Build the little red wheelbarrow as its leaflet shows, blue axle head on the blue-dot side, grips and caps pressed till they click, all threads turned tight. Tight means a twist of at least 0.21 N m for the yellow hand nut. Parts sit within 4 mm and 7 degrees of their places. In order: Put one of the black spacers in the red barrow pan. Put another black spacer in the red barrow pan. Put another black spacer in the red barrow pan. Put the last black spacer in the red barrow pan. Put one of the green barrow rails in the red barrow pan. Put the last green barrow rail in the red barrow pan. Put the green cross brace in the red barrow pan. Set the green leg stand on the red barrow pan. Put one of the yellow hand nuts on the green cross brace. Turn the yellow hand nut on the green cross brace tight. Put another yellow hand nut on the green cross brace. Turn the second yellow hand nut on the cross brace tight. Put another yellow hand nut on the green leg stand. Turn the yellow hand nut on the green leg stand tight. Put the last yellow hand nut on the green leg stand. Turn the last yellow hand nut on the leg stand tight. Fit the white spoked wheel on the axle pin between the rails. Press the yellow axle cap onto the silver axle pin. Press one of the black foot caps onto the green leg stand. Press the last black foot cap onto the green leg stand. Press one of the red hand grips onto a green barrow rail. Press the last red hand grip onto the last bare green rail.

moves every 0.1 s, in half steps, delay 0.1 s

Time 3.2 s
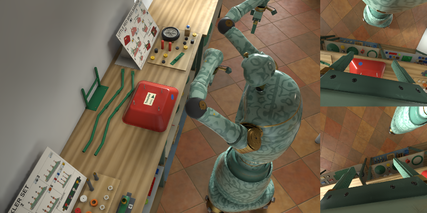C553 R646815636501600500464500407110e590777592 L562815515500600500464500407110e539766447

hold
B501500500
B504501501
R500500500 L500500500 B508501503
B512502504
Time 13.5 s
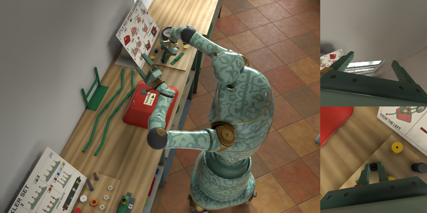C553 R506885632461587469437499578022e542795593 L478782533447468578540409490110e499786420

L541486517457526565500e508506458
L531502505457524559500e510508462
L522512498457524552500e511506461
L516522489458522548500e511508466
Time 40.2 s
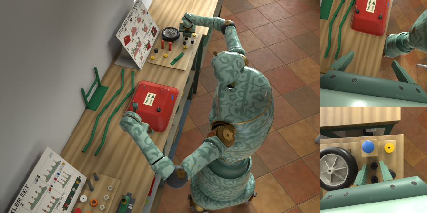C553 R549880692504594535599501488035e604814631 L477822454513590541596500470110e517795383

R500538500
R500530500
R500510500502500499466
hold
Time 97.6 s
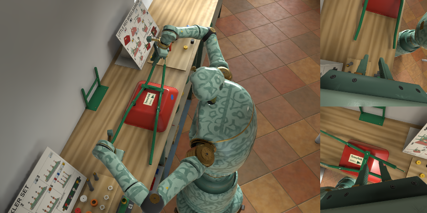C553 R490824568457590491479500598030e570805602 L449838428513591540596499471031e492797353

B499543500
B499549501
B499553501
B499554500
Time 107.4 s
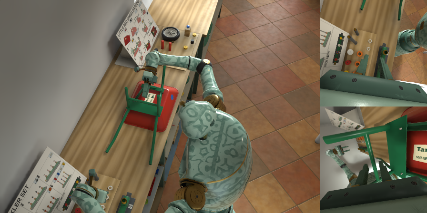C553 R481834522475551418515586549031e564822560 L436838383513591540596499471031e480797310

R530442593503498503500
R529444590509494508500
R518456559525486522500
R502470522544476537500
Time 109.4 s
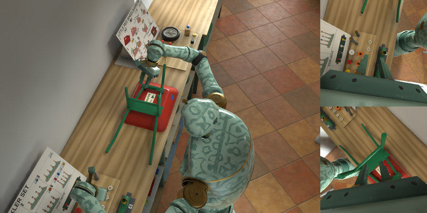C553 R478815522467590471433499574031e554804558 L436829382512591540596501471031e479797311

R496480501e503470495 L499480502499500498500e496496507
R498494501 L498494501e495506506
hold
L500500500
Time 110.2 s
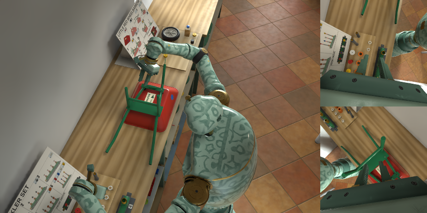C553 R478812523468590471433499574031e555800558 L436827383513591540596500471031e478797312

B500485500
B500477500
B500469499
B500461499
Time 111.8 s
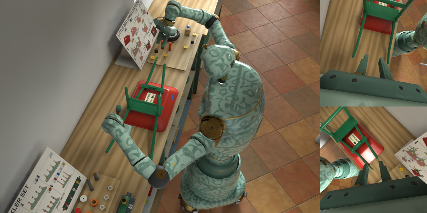C553 R502812599467590471433500575031e579800634 L459827460513591540595500470031e501797388

B500468499
B500475499
B500484500
B500492500
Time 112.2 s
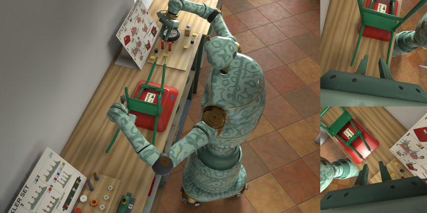C553 R506812610467590471433500575031e583800644 L463827471513591540595500470031e504797399

hold
hold
hold
hold
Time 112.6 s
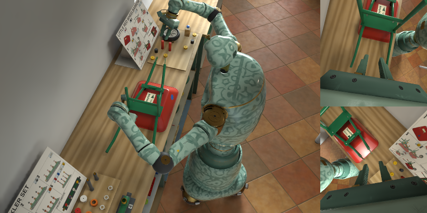C553 R506812610467590472433499575031e583800645 L463827471513591540595500470031e504797400

R504532522510484499507
R506568542520468496500
R507592558524458495500
R509600566526454495500
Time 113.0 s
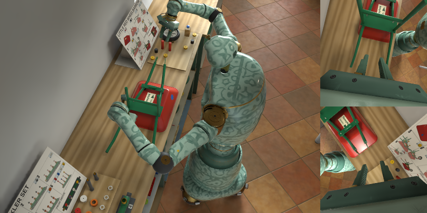C553 R507825618475594477420493560038e585802645 L463827471513591540595500470031e504797399

R510604568527450494500
R510604568527450492500
R510604568524448491500
R510604568522448491500
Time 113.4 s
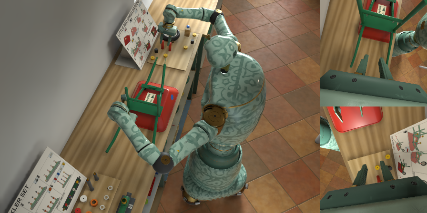C553 R509848633487599488403491524038e587806645 L463827471513591540595500470031e504797399

R507604567522450489500
R508604562519452488500
R505598544514464492500
R504588528509480495500
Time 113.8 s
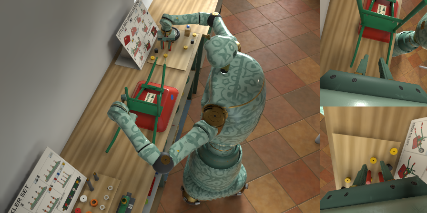C553 R510870646498600499401498490038e584811644 L463827471513591540595500470031e504797399

R501566512506492498500
R501542502
R499520498
hold
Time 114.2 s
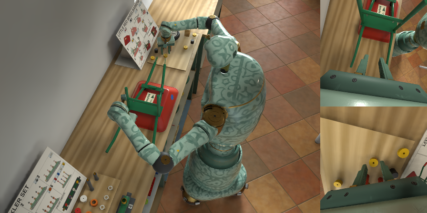C553 R510881647499600501401499486038e582814644 L463827471513591540595500470031e504797399

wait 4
R500498500
hold
hold
R502512499
R502526499
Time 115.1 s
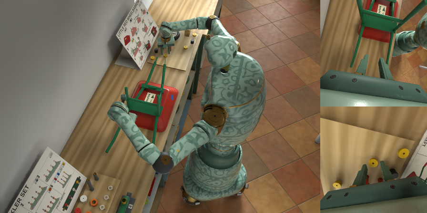C553 R510881647499600502401499486038e582815644 L463827471513591540595500470031e504797399

R502530499
R502522499498500501500
R502512499
R500504500500500500463
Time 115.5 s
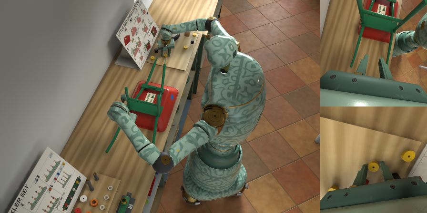C553 R510887647499600500401499486038e582817643 L463827471513591540595500470031e504797399

hold
R502498499
hold
R500490500
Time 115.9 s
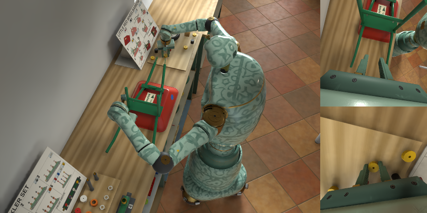C553 R510887647499600501401499486028e582817643 L463827471513591540595500470031e504797399

R499456498
R492420494500498500500
R464410477500490500500
R431418456499482498500
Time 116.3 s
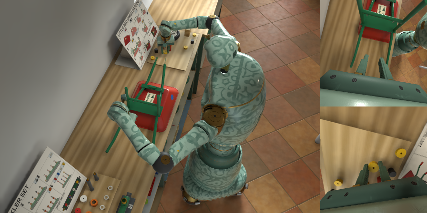C553 R507873645498600501401498483028e580812644 L463827471513591540595500470031e504797399

R407440440499478498500
R399458432500474500500
R401466421501472502500
R411466410501470502500
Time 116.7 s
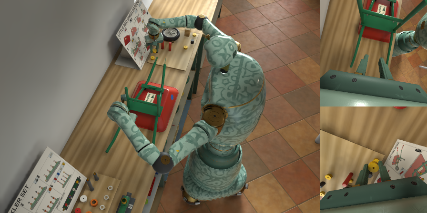C553 R487862631499600500406500466028e559808636 L463827471513591540595500470031e504797400

R424466397501468502500
R437466392501468502500
R451466385500468500500
R465464381500468500500
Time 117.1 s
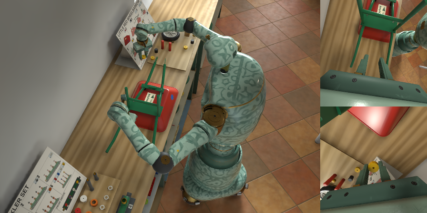C553 R472855608499600501417500444028e543803624 L463827471513591540595500470031e504797400

R480466377500468500500
R496466374498468501500e464488456
R513468373498470501500e472492462
R528472375500472500500e475492464
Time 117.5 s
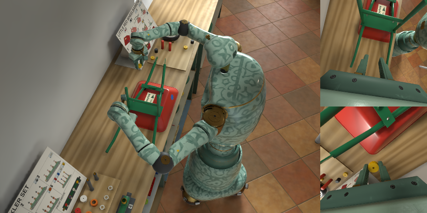C553 R470848581499600501432500426028e535800614 L463827471513591540595500470031e504797399

R535484377500474500500
R536502387498476501500
R525532428498484501500
R510552472
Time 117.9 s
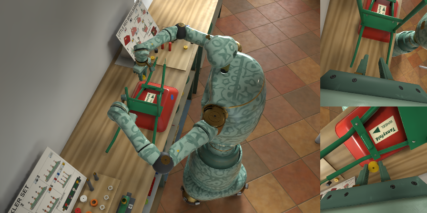C553 R476849558498600501446500416028e530801607 L463827470513591540595500470031e504797399

R505540494
hold
R502500499500500500500
R500498500
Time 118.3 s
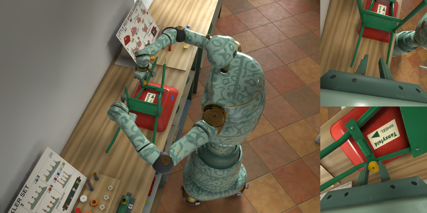C553 R477854557498600500446499416028e530804607 L463827471513591540595500470031e504797399

hold
R501500502
R501508502
R501516502
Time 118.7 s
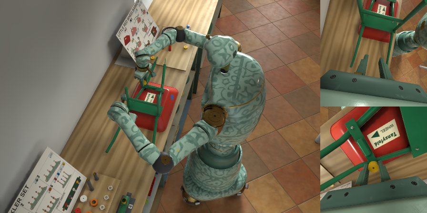C553 R476855558499600500446500416028e530804607 L463827471513591540595500470031e504797399

R500516500
R500512500500508500500
R502506499500548500500
R502502501500592500500e502526499
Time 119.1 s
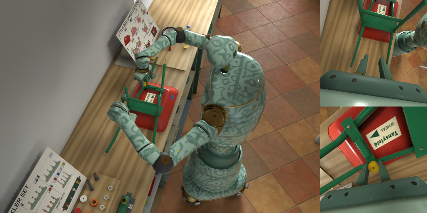C553 R476858558499600500434499425028e530807607 L463827471513591540595500470031e504797399

R501500502500612500500
R500500500500616500500
R500500500500618500500
R500500500500618500500
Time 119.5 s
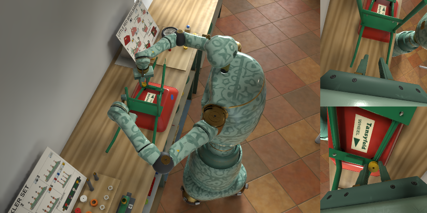C553 R477858558499600500400499500028e530812606 L463827471513591540595500470031e504797399

R500500500500618500500e499510498
R500500500500618500500
R500500500500618500500e500500500
R500500500500612500500e501492502
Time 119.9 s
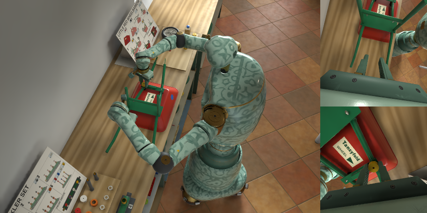C553 R477858558499600500437499577028e531814606 L463827471513591540595500470031e504797399

R501500502500570500500
hold
hold
hold
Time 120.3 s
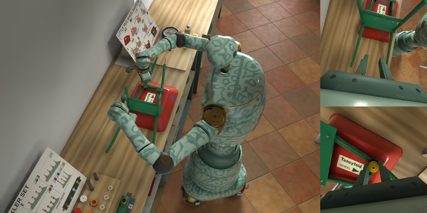C553 R477858558498600500463499593028e531813606 L463827471513591540595500470031e504797399

R500500500500450500510
R500498500500402500505
R500498500500382500500
R501496502500382500500
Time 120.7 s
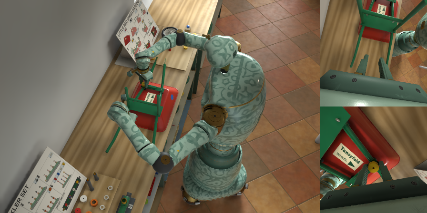C553 R477858558498600501419498559033e530809607 L463827471513591540595500470031e504797399

R502498501500380500500e499478502
R500498500500382500500
R500500500500382500500
R500498500500382500500
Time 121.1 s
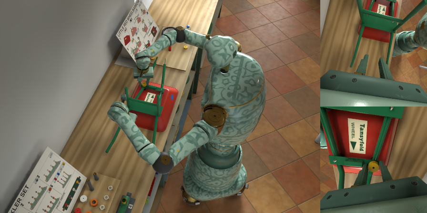C553 R476858558498600501403499474033e530803607 L463827471513591540595500470031e504797400

R502498499499382498500
R502498499499382498500e499484498
R500498500498382501500
R500500500498392501500
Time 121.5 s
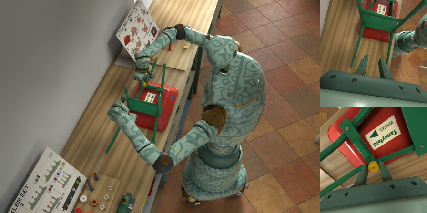C553 R476858558499600500458500409033e530799607 L463827471513591540595500470031e504797399

R500498500500430500500
R502498499500482500467
R502498499500546500500
R502500501502594499500
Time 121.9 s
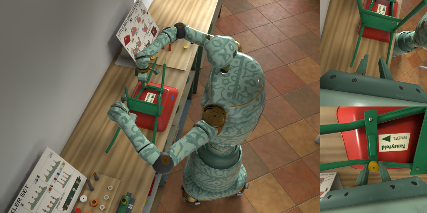C553 R476858558499600500474500403028e530798607 L463827471513591540595500470031e504797399

R502500501500614500500e501524504
R502500499500618500500
R502500499500618500500
R502500499500620500500
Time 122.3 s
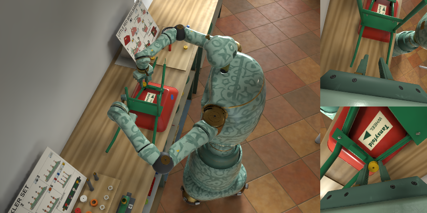C553 R476858558498600500410499457028e530802607 L463827471513591540595500470031e504797399

R502500499500618500500e499528498
R502500499500618500500
R502500499500618500500
R500500500500620500500
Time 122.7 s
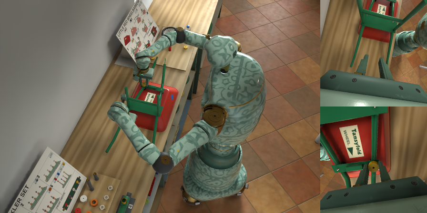C553 R477858558499600500409499542028e530807607 L463827471513591540595500470031e504797399

R500500500500620500500e501530496
R500500500500610500500
R500500500500570500500
R500500500500518500510
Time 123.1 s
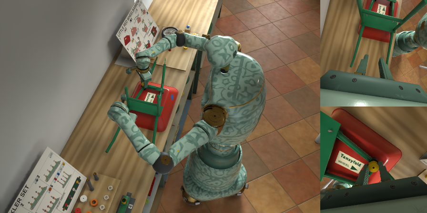C553 R477858558499600501462499592028e531812606 L463827471513591540595500470031e504797399

R500500500500454500505
R500500500500406500500
R500498500500386500500e499476502
R502498499500382500500
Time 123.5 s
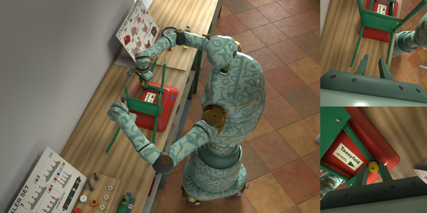C553 R476858558499600501419498559033e530809607 L463827471513591540595500470031e504797399

R502498499500380500500
R501498502500382500500
R500498500499382498500e500482500
R502498499498382499500
